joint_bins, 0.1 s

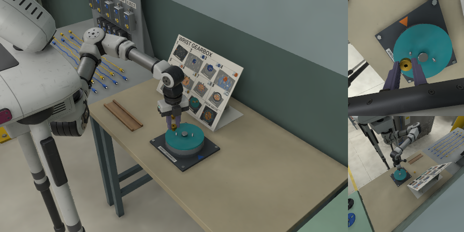R joints -47 110 86 126 71 82 -151, 601 -120 118, 0 1 -100, 96 -30 0, 24. Torso joints 625. Base. Camera -62 -958 998, 49 62 -62, 78 -63 -2

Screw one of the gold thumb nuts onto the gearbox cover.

129 128 130 127 130 127 124 1 128 128 128 128
